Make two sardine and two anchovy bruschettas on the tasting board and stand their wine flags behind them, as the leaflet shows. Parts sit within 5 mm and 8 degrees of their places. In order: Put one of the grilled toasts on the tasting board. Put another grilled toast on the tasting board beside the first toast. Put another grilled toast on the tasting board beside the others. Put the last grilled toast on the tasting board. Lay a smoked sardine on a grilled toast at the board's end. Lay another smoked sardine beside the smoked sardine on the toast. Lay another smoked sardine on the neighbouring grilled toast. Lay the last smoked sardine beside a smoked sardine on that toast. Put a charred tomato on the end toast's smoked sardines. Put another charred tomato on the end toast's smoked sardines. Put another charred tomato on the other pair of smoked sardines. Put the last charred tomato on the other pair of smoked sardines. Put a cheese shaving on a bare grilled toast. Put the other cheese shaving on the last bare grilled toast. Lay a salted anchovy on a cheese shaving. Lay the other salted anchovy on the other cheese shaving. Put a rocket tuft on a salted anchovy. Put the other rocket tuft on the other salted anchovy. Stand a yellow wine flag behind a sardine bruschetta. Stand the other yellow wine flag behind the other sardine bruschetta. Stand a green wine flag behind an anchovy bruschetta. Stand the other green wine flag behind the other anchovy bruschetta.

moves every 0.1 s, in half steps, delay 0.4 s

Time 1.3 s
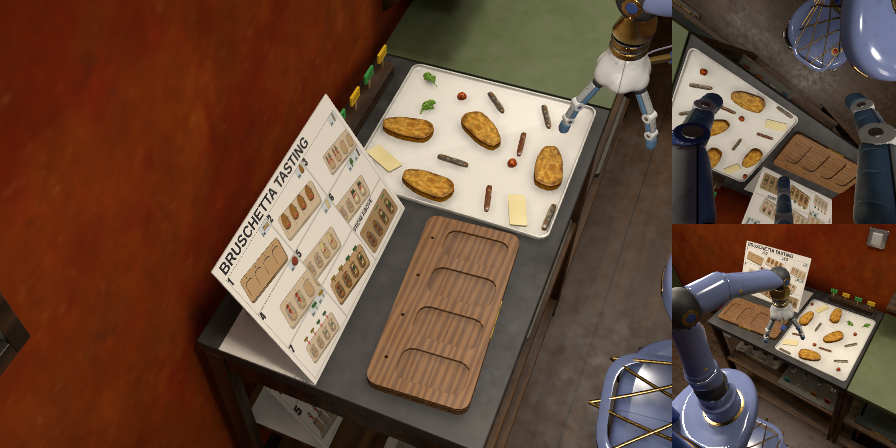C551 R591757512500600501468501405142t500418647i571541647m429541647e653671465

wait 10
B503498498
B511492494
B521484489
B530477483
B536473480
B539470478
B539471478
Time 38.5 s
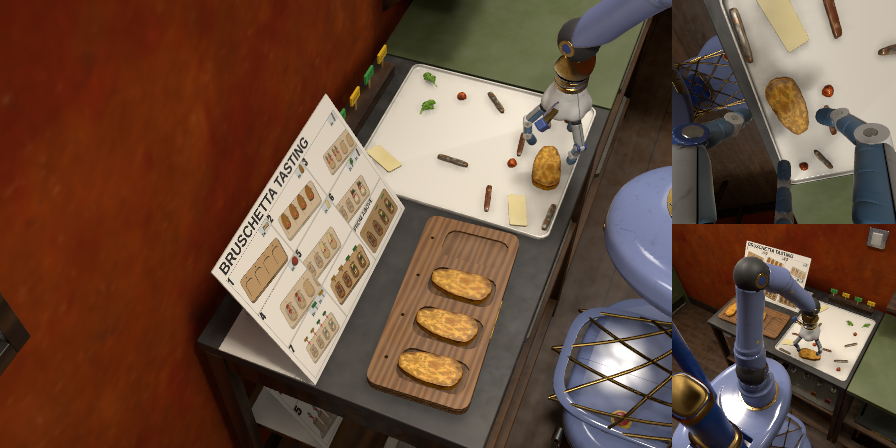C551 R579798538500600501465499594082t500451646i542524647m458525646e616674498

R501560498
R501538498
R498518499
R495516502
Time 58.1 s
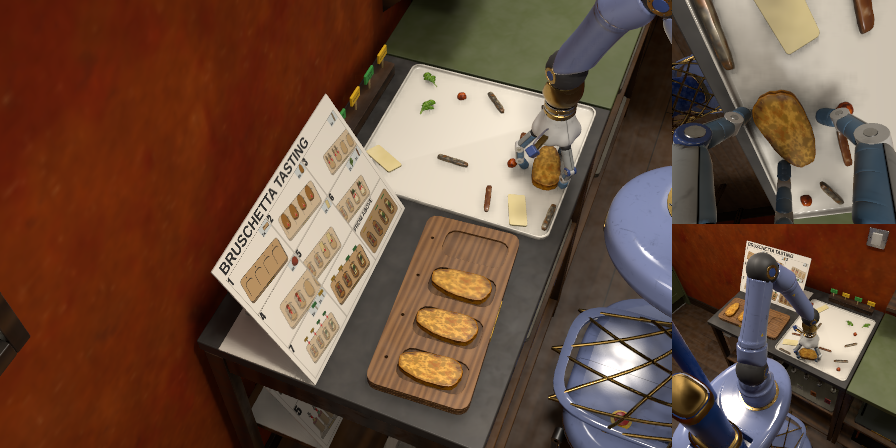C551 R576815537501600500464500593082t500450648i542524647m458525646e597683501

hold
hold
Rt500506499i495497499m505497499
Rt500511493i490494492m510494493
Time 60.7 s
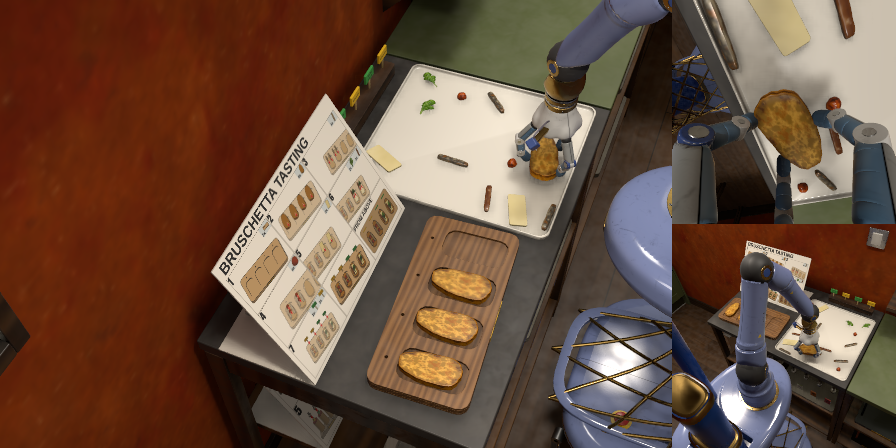C551 R576809537500600501465499594064t500461645i538521645m468518644e602679498

R461466453500468500500
R445474435498448499500
R434484424498434499500
R432492419500426500500
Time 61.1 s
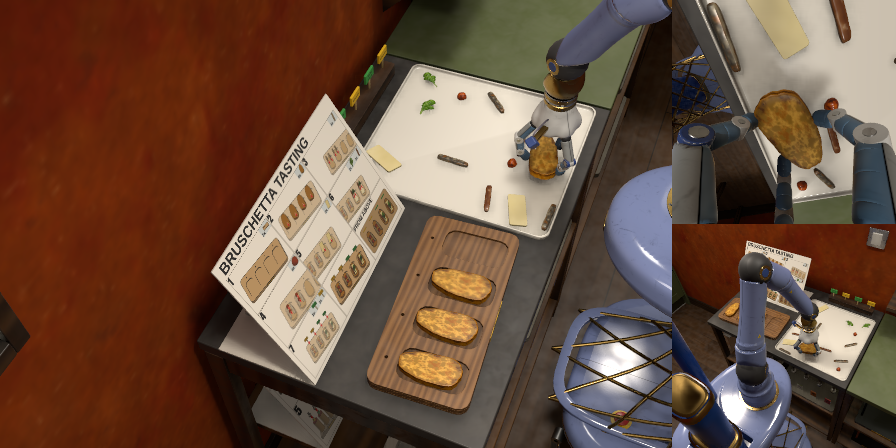C551 R575806536500600502463499593064t500461645i539521645m468519645e605678495

R432496419500422500500
R433498422500422500500
R435500423498422499500
R435504418497424501500
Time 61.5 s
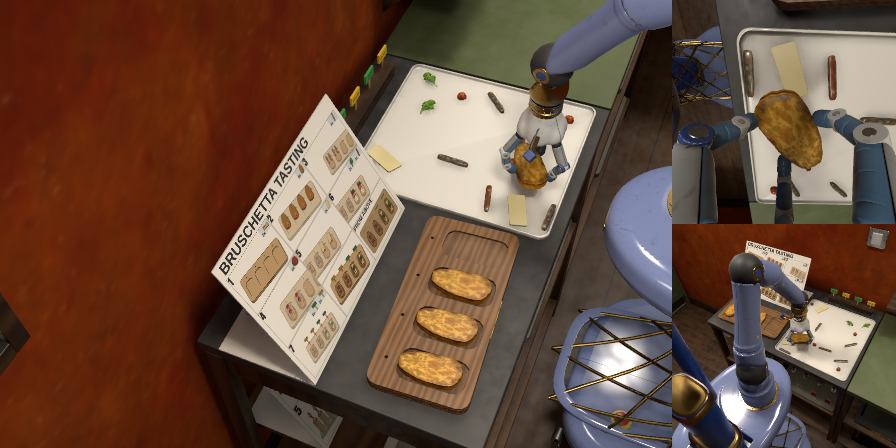C551 R561801520500600502425499566064t500461645i539521645m468519645e606677490

R431510417497428501500
R436522425499442502500
R451538442499460502500e454530476
R470542463499478502500
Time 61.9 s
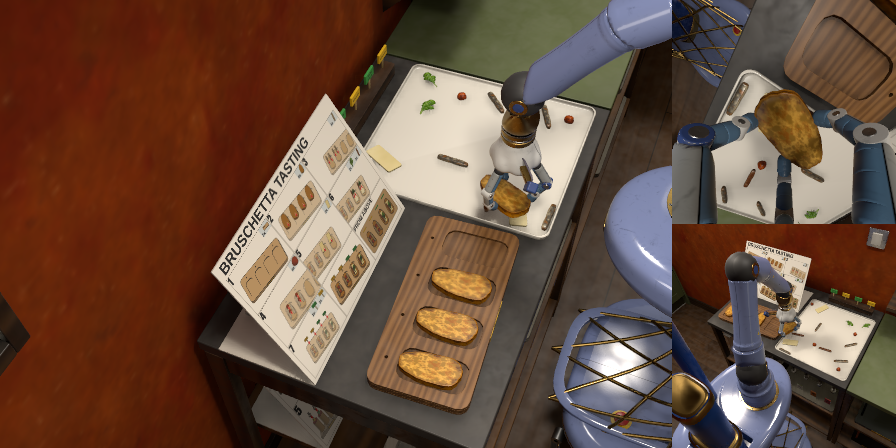C551 R546801503500600502401500514064t500461645i539521645m468519645e601680486

R487536484
R497524497
R501512503
hold
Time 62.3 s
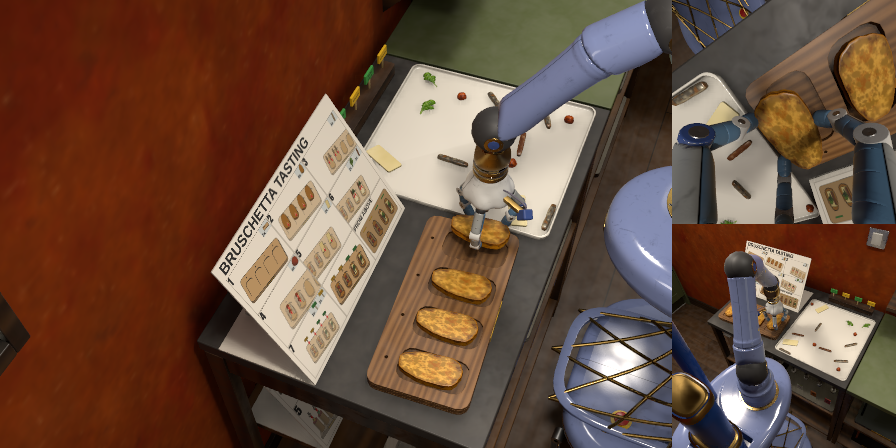C551 R536808490500600502402501482064t500461645i539521645m468519645e591686481

hold
R500500500
hold
Rt500505499
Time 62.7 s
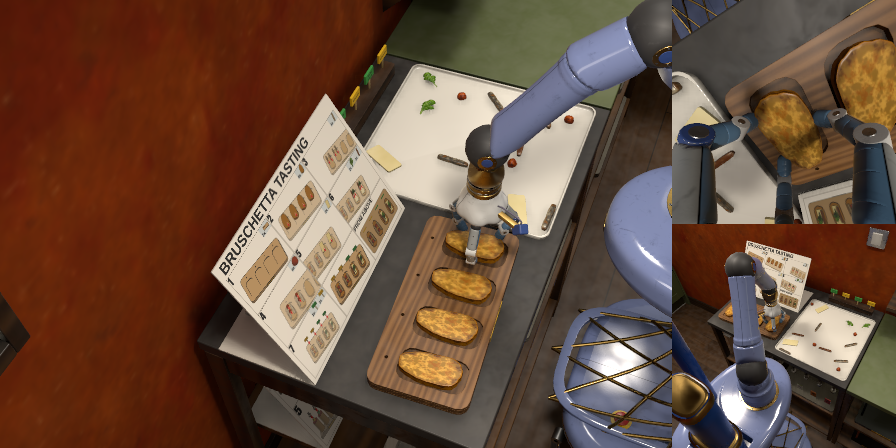C551 R535811490500600502402500482064t500461645i539521645m468519645e589687481

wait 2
R503500499t500502500i493496499m503501500
R503502497t500501500i500500501m501500500
Rt500499501i501500501m499500501
R502498501t500498501i501500501m499501501
R502488501t500498501m498501501
R499474497m499501501
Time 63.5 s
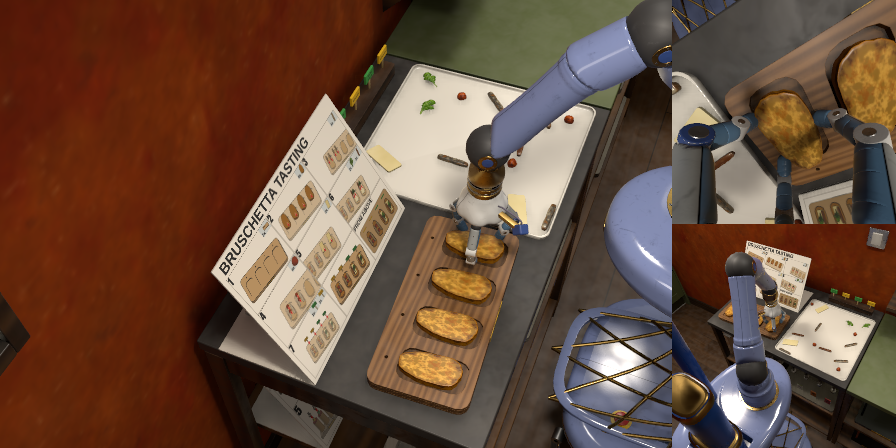C551 R535811490499600502402500482065t500461645i539522645m468519645e589687481

R491450490
R482436477503502499500t500498500i499500500m498502500
R458438445508502497500t500497500m496502500
R433450413511500494500
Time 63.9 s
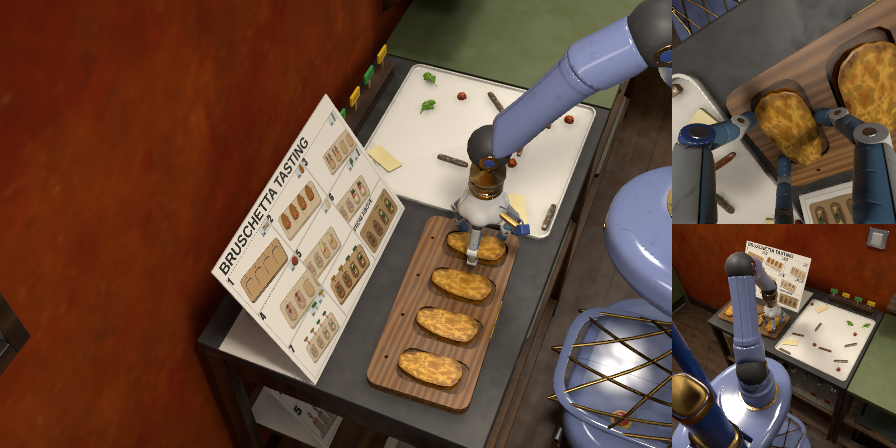C551 R536810490500600502402500482069t500459646i541522646m466520646e591686481

R417472393514500493500m497501500
R411490386516502494500t500499500
R410500384518502494500
R410504384517500496500m499501500
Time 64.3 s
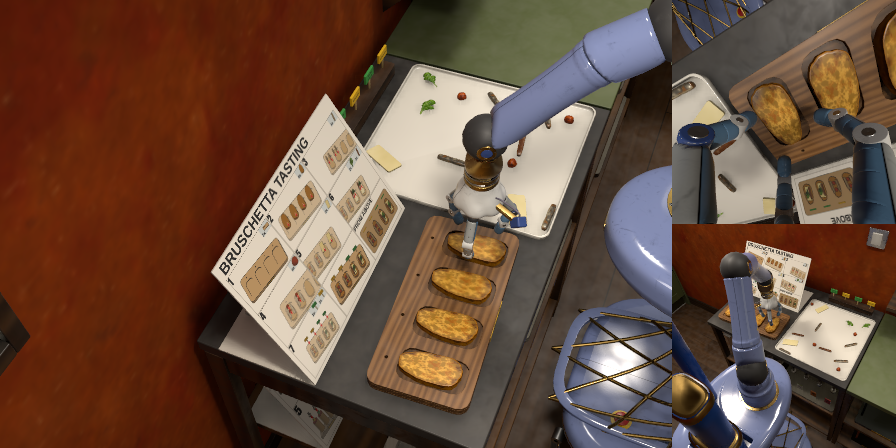C551 R527796479501600506402502483073t500456646i540522646m463522646e592686475

R419506394512500497500
R429508407510500498500
R450516433507500499500
R470524459
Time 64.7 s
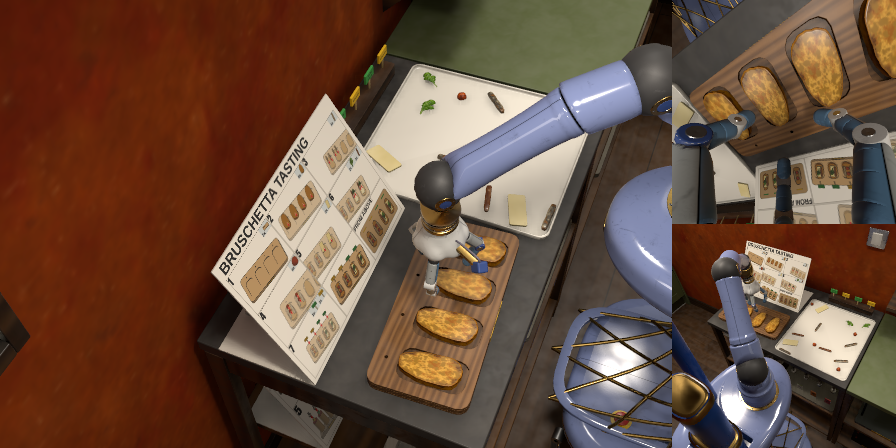C551 R511795459506598517402509485074t500455646i540522646m462522646e579704460

R485520483
R493510495
hold
hold
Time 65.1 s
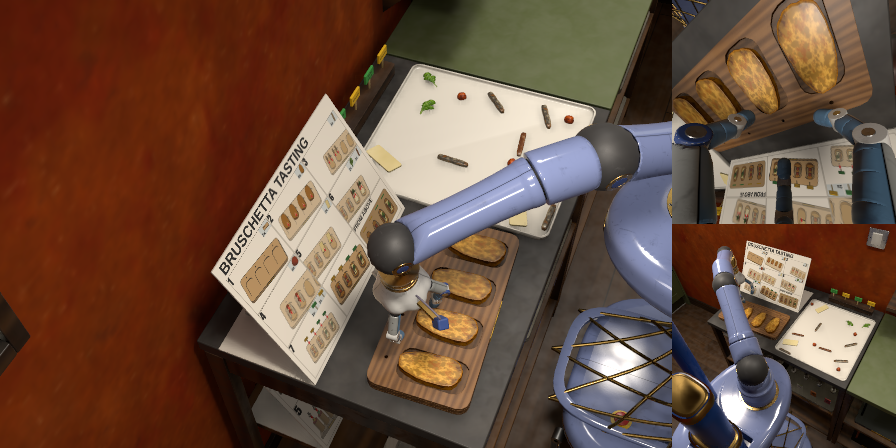C551 R498797442509597524402512486075t500455646i540522646m461523646e568726454

hold
hold
hold
R501516498
R503530499
